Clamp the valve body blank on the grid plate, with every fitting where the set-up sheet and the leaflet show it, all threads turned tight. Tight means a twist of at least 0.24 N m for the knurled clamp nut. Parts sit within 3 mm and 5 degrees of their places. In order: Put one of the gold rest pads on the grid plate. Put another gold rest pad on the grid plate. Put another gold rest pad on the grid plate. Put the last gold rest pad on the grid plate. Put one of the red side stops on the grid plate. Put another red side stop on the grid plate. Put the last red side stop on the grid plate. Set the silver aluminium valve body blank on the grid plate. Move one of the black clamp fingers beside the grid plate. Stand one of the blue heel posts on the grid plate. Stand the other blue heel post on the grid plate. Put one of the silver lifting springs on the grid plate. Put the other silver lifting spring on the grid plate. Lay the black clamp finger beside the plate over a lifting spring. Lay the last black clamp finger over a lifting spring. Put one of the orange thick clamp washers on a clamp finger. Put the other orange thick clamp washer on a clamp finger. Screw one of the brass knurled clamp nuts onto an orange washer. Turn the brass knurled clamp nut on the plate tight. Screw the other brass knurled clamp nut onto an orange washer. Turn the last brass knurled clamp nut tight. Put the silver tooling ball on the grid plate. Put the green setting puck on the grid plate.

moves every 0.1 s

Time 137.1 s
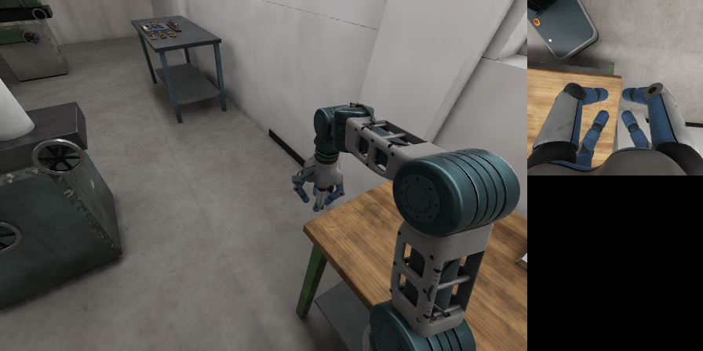C543 R536639368500600500515500599040t500471658i529500658m500530657r471500658e554558300 E524543

B519498420
B518498424
B517498428
B516498432
B515498437
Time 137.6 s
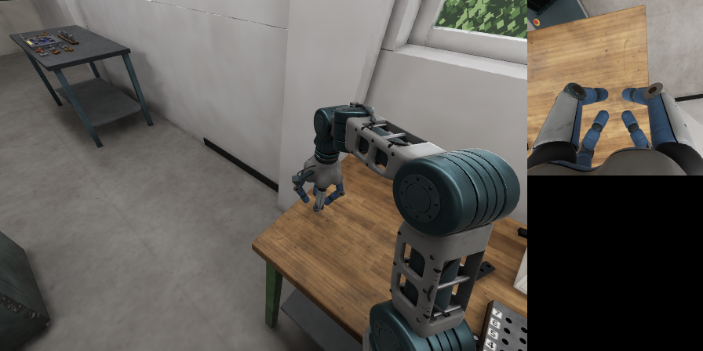C543 R536639368500600500515500599040t500471658i529500658m500530657r471500658e554558300 E524543

B515498442
B514498446
R499500500 B512498451
B510499456
B509499462
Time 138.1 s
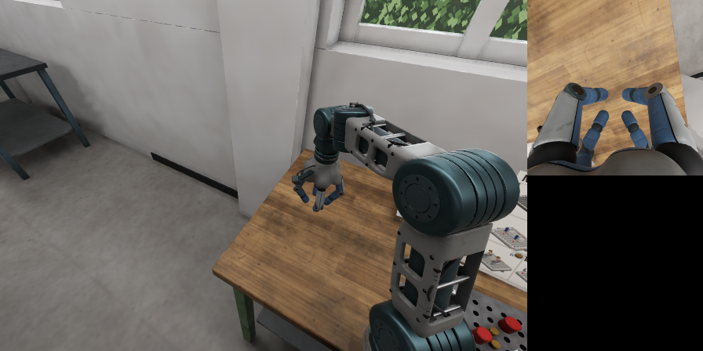C543 R536639368500600500515500599040t500471658i529500658m500530657r471500658e554558300 E524543

B509499466
B508499471
B506499476
R499500499 B504499482
R498500499500499500500 B503499487
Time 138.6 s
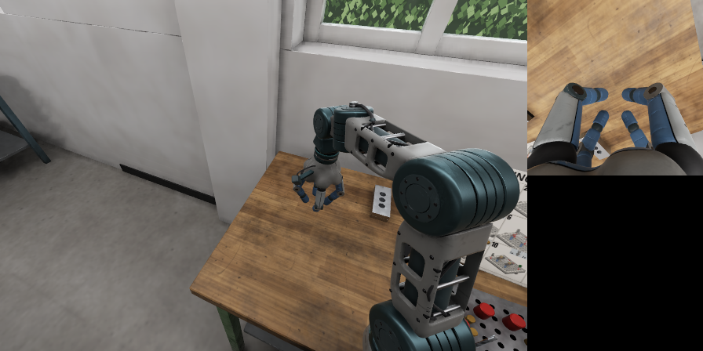C543 R536639368500600500515500599040t500471658i529500658m500530657r471500658e554558300 E524543

B502499493
hold
hold
B500500500
E487501
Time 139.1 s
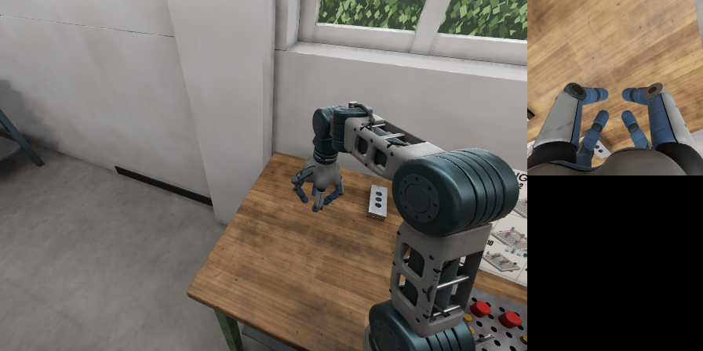C543 R535639368500600500514500599040t500471658i529500658m500530657r471500658e554558300 E524543

E461504
E428507
E397511
E375513
E366513
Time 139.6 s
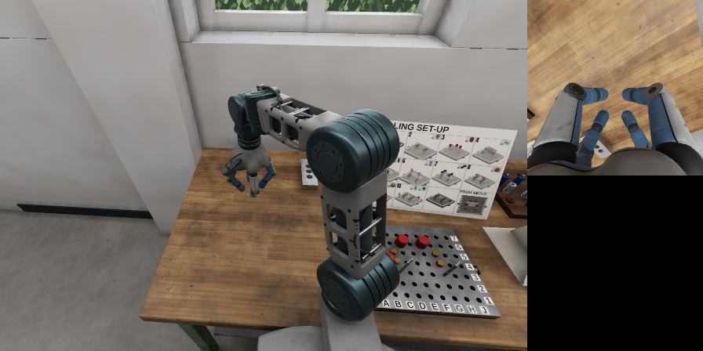C545 R477638372500600500474500596040t500471658i529500658m500530657r471500658e521557317 E501545

E373512
E393510
E425508
hold
hold
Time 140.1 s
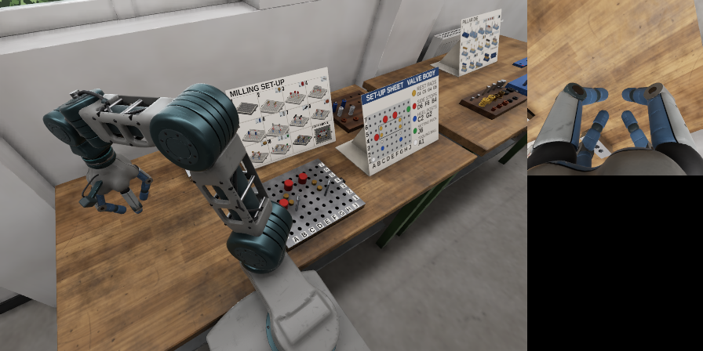C548 R406637342500600500428500569040t500471658i529500658m500530657r471500658e471556317 E470548

hold
hold
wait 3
Rt500497501i504500501m500502501r496500501
Rt500483505i526500505m500516505r474500505
Rt500461505i558500501m500539506r442500501
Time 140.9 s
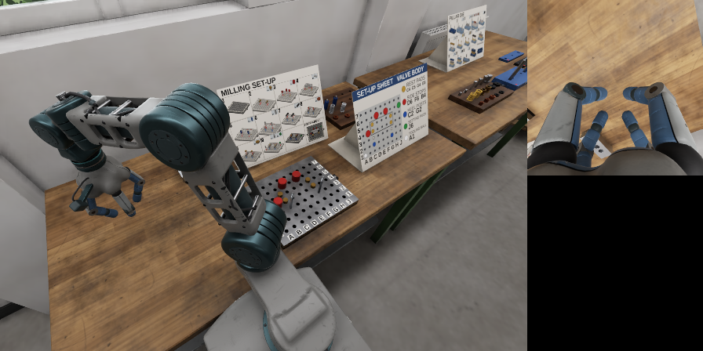C548 R403637340500600500426500568050t500465660i536500660m500534659r464500660e470556317 E469549

Rt500447500i581500485m500554501r419500485
Rt500458495i569500477m500548495r431500476
Rt500474494r459500478
Ri517500487r483500487
Ri507500494r493500494
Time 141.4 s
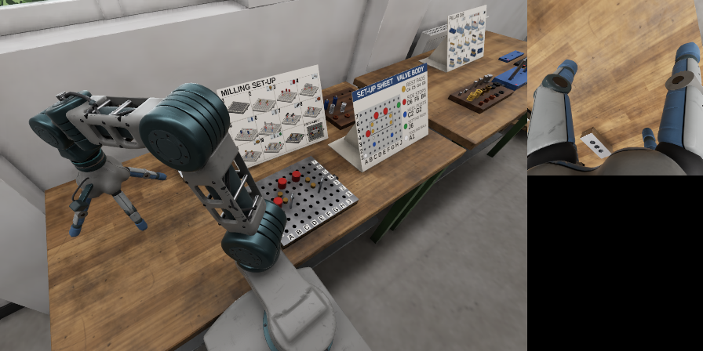C548 R403637340500600500426500568160t500408658i621500641m500592658r379500641e470556317 E469549

hold
R500499502500499500500t500511500m500490500
R499498505500497500500t500512500m500488500
R499497510500494500500t500511500m500489500
R498496516499491499500t500511500m500489500
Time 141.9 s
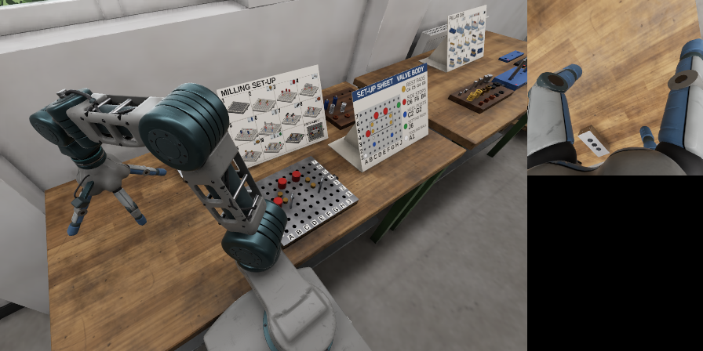C548 R403636342500600500423500564144t500419658i624500638m500582658r376500638e469556318 E469549

R497495523499487499500t500511500m500489500
R497496529500484499500t500511500m500489500
R497498533500482499500t500511500m500489500
R497501535501482499500t500511500m500489500
R498505537501482498500t500511500m500489500
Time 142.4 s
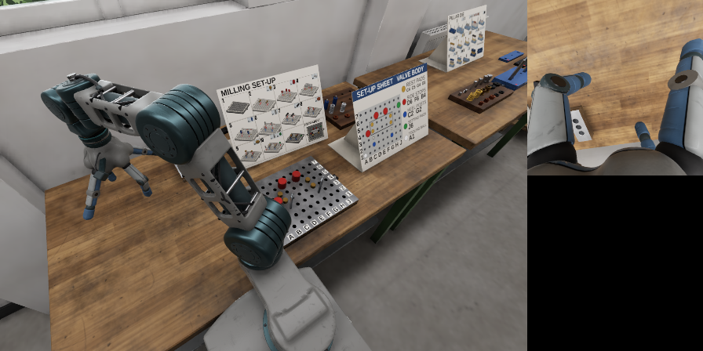C548 R401635357502600500408502539110t500436658i624500638m500566658r376500638e464561325 E469549

R501507537501481498500t500511500m500489500
R503509536502481498500t500512500m500489500
R505509535502482497500t500510500m500489500
R507508533502482497500t500505500m500495500
R509508532501481497500t500503500m500495500
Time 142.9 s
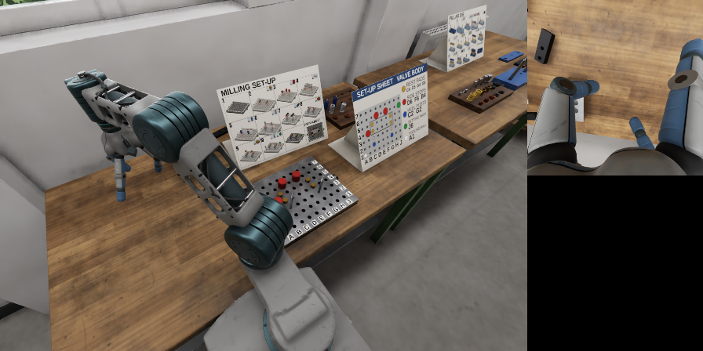C548 R403639377507600502400507505080t500452658i624500638m500551658r376500638e456569333 E469549

R512509532500481498500t500503499m500496499r501500501
R514511532499481498500t500507498i498500502m500491498r503500503
R516512533498482499500t500500499i500500499m500498500r501500500
R517513533497482500500t500498500
R518513533496483501500t500497501i501500499
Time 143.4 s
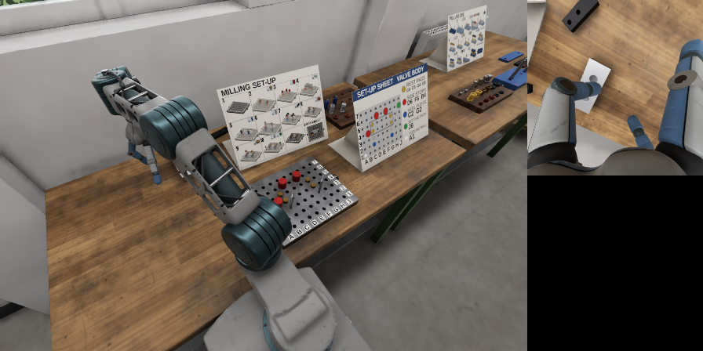C548 R411645394508600501405508469072t500455657i624500638m500546657r377500639e454575342 E469549

R516513530495484502500r499500499
R513512526496486502500
R511510522497489502500
R508508517497492502500
R506507513498494502500
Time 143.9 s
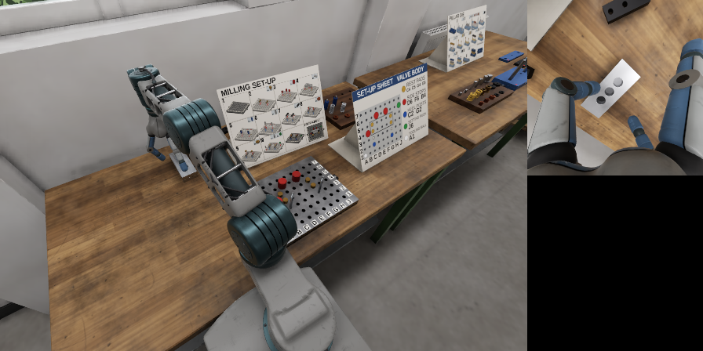C548 R418651407506600495415502447074t500454657i624500638m500547658r376500638e459584354 E469549

R504507509499496502500
R502507504
R501506501
R500504500
R500502500
